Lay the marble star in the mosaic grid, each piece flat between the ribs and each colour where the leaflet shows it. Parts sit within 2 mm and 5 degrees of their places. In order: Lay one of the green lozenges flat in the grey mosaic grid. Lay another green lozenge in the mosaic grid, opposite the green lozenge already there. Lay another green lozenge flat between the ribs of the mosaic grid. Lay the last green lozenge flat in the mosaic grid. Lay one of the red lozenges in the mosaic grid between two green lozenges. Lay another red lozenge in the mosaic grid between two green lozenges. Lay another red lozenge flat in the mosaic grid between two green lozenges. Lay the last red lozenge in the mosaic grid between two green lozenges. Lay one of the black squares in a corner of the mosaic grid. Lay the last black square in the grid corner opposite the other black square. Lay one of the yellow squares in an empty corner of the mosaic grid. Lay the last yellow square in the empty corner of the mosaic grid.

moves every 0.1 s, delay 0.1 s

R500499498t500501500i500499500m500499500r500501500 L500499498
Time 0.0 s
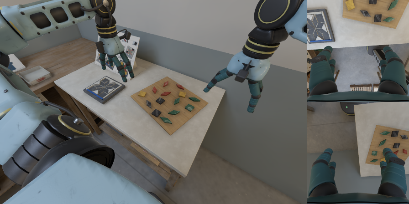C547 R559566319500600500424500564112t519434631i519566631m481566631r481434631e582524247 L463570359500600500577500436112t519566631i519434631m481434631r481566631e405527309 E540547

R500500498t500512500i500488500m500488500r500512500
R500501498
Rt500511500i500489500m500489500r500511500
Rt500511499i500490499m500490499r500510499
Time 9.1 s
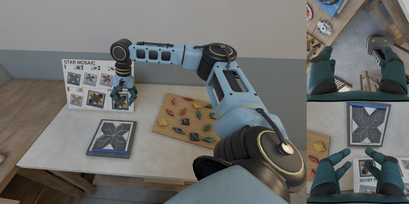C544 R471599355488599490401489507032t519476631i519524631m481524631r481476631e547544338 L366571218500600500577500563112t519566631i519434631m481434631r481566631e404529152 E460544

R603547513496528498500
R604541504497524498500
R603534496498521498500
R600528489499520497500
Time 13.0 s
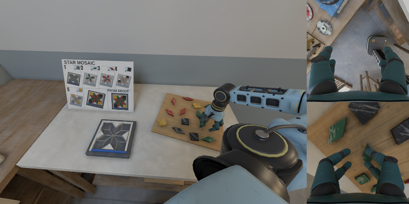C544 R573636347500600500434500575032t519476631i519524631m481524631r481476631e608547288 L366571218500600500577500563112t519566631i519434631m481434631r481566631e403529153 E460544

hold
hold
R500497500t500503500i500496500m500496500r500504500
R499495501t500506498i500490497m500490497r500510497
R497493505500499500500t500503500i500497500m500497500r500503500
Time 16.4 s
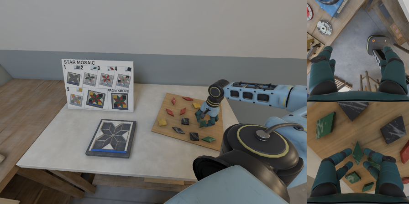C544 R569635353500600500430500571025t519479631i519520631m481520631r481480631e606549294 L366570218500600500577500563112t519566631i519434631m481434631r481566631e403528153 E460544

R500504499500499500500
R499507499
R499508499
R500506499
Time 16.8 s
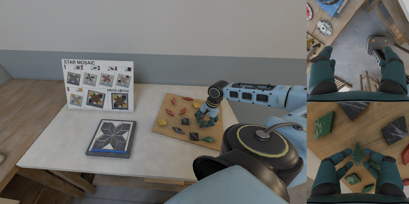C544 R569637353500600500429500570025t519479631i519520631m481520631r481480631e606549295 L366570218500600500577500563112t519566631i519434631m481434631r481566631e403529153 E460544

R500504499
hold
hold
hold
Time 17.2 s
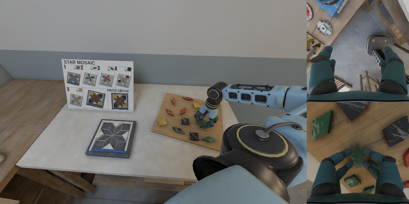C544 R569638353500600500429500570025t519479631i519520631m481520631r481480631e606549295 L366570218500600500577500563112t519566631i519434631m481434631r481566631e403529153 E460544

Rt500505500i500496500m500496500r500504500
hold
Rt500505500i500495500m500496500r500505500
Rt500505500i500496500m500496500r500504500
Rt500505500i500496500m500496500r500504500
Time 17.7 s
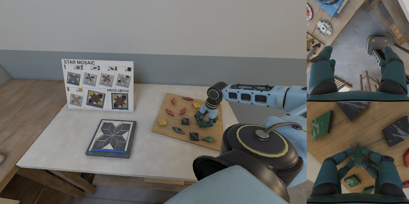C544 R569638353500600500429500570016t519484631i519516631m481516631r481484631e606549295 L366570218500600500577500563112t519566631i519434631m481434631r481566631e403529153 E460544

Rt500501500i500498500m500496500r500505500
Rt500504498i500495498m500496498r500505498
Rt500510495i500485494m500486494r500514494
Rt500515493i500477489m500478489r500521489
Rt500511495i500482492m500483492r500517492
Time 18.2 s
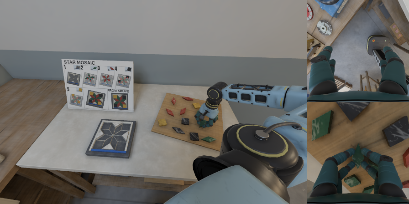C544 R569638353500600500429500570012t519487631i519515631m481514631r481486631e606549295 L366570218500600500577500563112t519566631i519434631m481434631r481566631e403529153 E460544

Rr500516493
Rt500505499i500491496m500492497r500508497
Rt500506498i500490496m500491496r500510496
Ri500489495m500490495r500511495
Rt500507497i500488495m500488495r500512495
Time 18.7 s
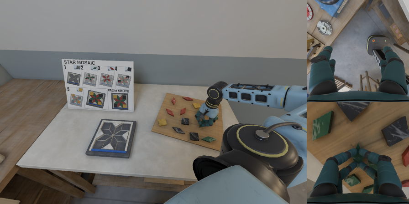C544 R569638353500600500429500570002t519491629i519510629m481509629r481490629e606549295 L366570218500600500577500563112t519566631i519434631m481434631r481566631e403529153 E460544

Rt500508497i500486494m500487494r500513494
Rt500509496i500485493m500486493r500515493
Ri500484492m500485492r500516492
R501502499t499510495i500483491m500484491r500517491
R501501499t499511495i500482491m500482491r500518491
R501499499t500512494i500481490m500481490r500519490
R501494499
R499488499t500509495i500484492m500485492r500516492
R493478499500501500500t499507497i500488494m500488494r500512494
R484471499500503500500
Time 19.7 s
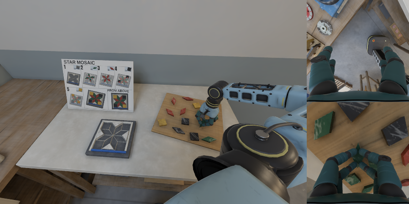C544 R569636353500600500429500570002t519491629i519510629m481509629r481490629e606549294 L366570218500600500577500563112t519566631i519434631m481434631r481566631e403528153 E460544

R466472497500505500500
R449480496500506500500t499509496i500485493m500486493r500514493
R437489495500506500500t499510495i500483491m500484491r500517491
R432496495500506500500t499512494i500481490m500481490r500519490
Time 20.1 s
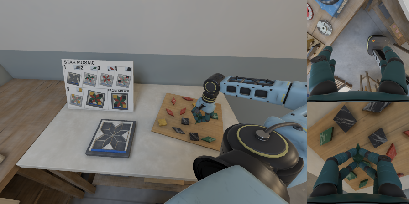C544 R556627352500600500433500574002t519491629i519510629m481509629r481490629e604549299 L366570218500600500577500563112t519566631i519434631m481434631r481566631e403529153 E460544

R431499494500506500500
R432500494500506501500
R432500492500507501500
R432499491500507501500
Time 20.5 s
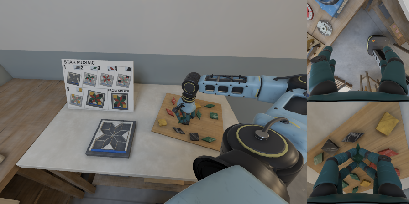C544 R533626350501600500439501579002t519491629i519510629m481509629r481490629e595553315 L366570218500600500577500563112t519566631i519434631m481434631r481566631e403528153 E460544

R432499490500507501500
R432499489500506501500
R433500487500506501500
R433500486501506501500
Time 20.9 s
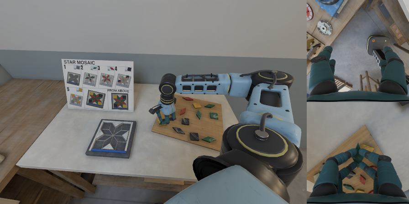C544 R512626348501600500445501583002t519491629i519510629m481509629r481490629e583558325 L366570218500600500577500563112t519566631i519434631m481434631r481566631e403528153 E460544

R434499484501506501500
R434499483501506501500
R434499481500506501500
R434499480500507501500
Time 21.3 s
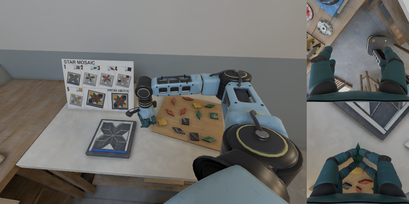C544 R486626342501600500452501588002t519491629i519510629m481509629r481490629e558564337 L366570218500600500577500563112t519566631i519434631m481434631r481566631e403528153 E460544

R435499479500507501500
R435500479501507501500
R435500479501506501500
R436500480501506501500
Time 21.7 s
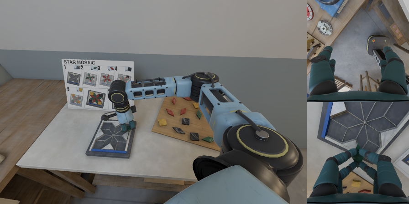C544 R466626336501600499459501591002t519491629i519510629m481509629r481490629e542567338 L366570218500600500577500563112t519566631i519434631m481434631r481566631e404528152 E460544

R443501482500505501500
R453502486500505502500
R466503490
R477503495501502502500
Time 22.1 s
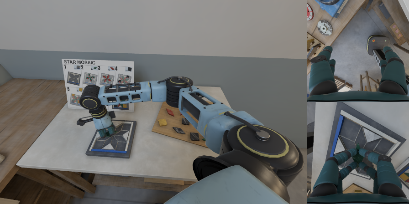C544 R445627330501600499465501594002t519491629i519510629m481509629r481490629e521569334 L366570218500600500577500563112t519566631i519434631m481434631r481566631e404528153 E460544

R489504498
R496504500
R500504500t500507497i500488494m500488494r500512494
R501503501
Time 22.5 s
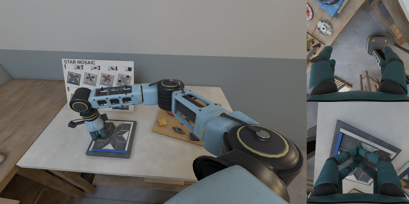C544 R438628328500600500467500594002t519491629i519510629m481509629r481490629e515570332 L366570218500600500577500563112t519566631i519434631m481434631r481566631e404528153 E460544

hold
hold
hold
hold
R504500501
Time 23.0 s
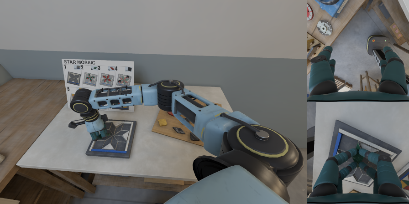C544 R438629329500600500466500594002t519491629i519510629m481509629r481490629e515570332 L366570218500600500577500563112t519566631i519434631m481434631r481566631e404528153 E460544

R505500503
R506501504
R504502502
R502503501
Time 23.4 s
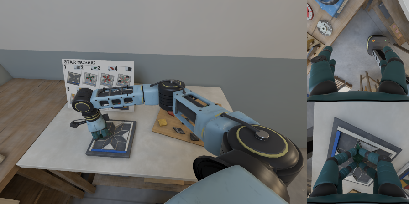C544 R439629330500600500467500594002t519491629i519510629m481509629r481490629e516571332 L366570218500600500577500563112t519566631i519434631m481434631r481566631e404528153 E460544

R501504500
R501505500
R502505500
R502505500
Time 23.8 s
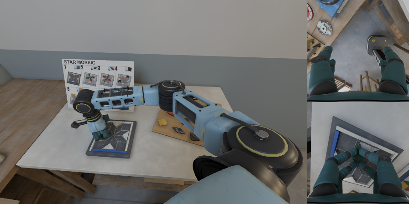C544 R439631330500600500466500594002t519491629i519510629m481509629r481490629e516571332 L366570218500600500577500563112t519566631i519434631m481434631r481566631e404528153 E460544

R502505500
hold
hold
R501500499
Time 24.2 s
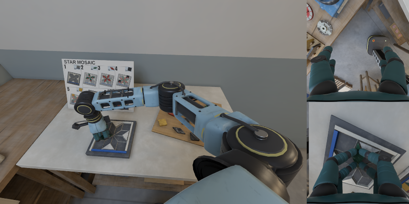C544 R440633330500600500466500594002t519491629i519510629m481509629r481490629e516572332 L366570218500600500577500563112t519566631i519434631m481434631r481566631e404528153 E460544

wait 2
R501499500500503500500t499505498i500490496m500491496r500510496
R501498500500506500500t499497500i500500499m500500499r500500499
Rt499488502i500511502m500511502r500489502
R502497500t500485502i500515502m500515502r500485502
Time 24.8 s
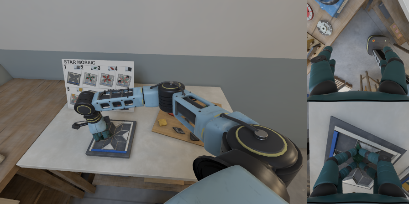C544 R439633330500600500469500595002t519491629i519510629m481509629r481490629e516572332 L366570218500600500577500563112t519566631i519434631m481434631r481566631e404528153 E460544

R503493500t500487502i500514502
R505489500t500494501
R515484501500501500500t500498500
R528483502500502500500
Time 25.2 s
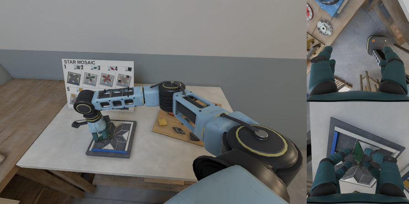C544 R440631330500600500471500596031t518476631i519523631m481523631r481477631e517572332 L366570218500600500577500563112t519566631i519434631m481434631r481566631e404528153 E460544

R545486504500503500500
R559492504500504500500e554494514
R567497505499504499500
R569499505499504499500
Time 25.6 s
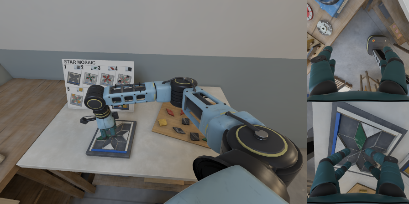C544 R455626331499600501475499597033t518476631i519525631m481524631r481476631e535569337 L366570218500600500577500563112t519566631i519434631m481434631r481566631e404528152 E460544

R569500505499505499500
R569500505499505499500
R569500505499505499500
R569500505499504499500
